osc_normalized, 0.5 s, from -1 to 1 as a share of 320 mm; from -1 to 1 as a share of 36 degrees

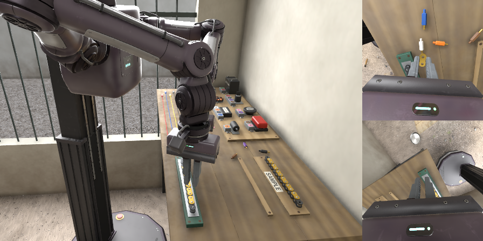R 425 -340 192, 0 0 -100, -100 9 0, 10. L 376 23 72, 0 0 -100, 100 1 0, 15. Base. Camera 514 -845 596, -21 88 -44, 97 24 2

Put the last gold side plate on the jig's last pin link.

[-0.001, 0.000, 0.000, 0.000, 0.000, 0.000, 0.82, -0.090, -0.219, -0.035, -0.011, 0.001, 0.437, 1.00, 0.000, 0.000, 0.000]
